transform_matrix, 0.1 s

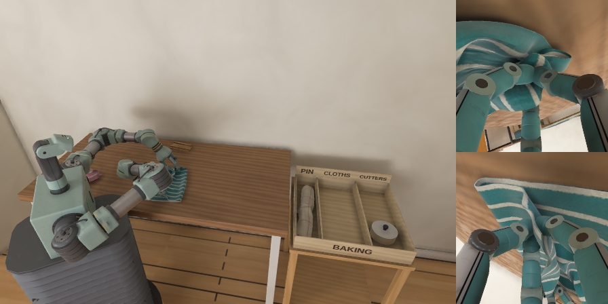R 416 147 890, 61 -6 -79, -25 93 -27, 0, tips 0 -5 147, 8 5 148, -7 3 149. L 533 319 889, 48 -32 -82, 62 78 5, 0, tips 0 7 146, 7 -1 145, -8 -6 147. Base. Camera 272 -1027 1880, 33 76 -55, 91 -41 -2
right matrix: -0.749 -0.249 0.615 0.416 -0.359 0.931 -0.061 0.147 -0.557 -0.266 -0.787 0.890; gripper: 0.000; thumb: 0.000 -0.005 0.147; index: 0.008 0.005 0.148; middle: -0.007 0.003 0.149
left matrix: -0.623 0.621 0.476 0.533 0.532 0.782 -0.324 0.319 -0.573 0.052 -0.818 0.889; gripper: 0.000; thumb: 0.000 0.007 0.146; index: 0.007 -0.001 0.145; middle: -0.008 -0.006 0.147
base: 0.000 0.000 0.000

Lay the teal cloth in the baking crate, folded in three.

right matrix: -0.749 -0.249 0.614 0.415 -0.358 0.932 -0.059 0.148 -0.557 -0.264 -0.787 0.888; gripper: 0.018; thumb: 0.000 0.014 0.136; index: -0.015 -0.009 0.132; middle: 0.018 -0.010 0.131
left matrix: -0.624 0.622 0.474 0.532 0.533 0.782 -0.324 0.319 -0.572 0.051 -0.819 0.888; gripper: 0.005; thumb: 0.000 -0.006 0.138; index: -0.010 0.006 0.134; middle: 0.011 0.006 0.133
